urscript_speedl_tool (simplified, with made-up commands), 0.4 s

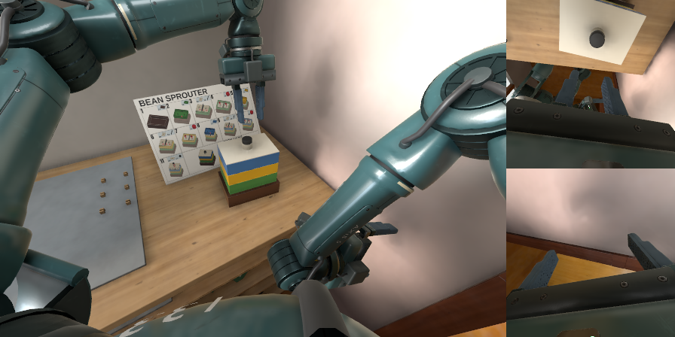R 249 395 184, 91 33 25, 24 -91 33, 110. L -6 213 423, 7 98 -19, 93 1 37, 37. Base. Camera 488, 0 67 74, 100 0 0

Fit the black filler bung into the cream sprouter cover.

halt
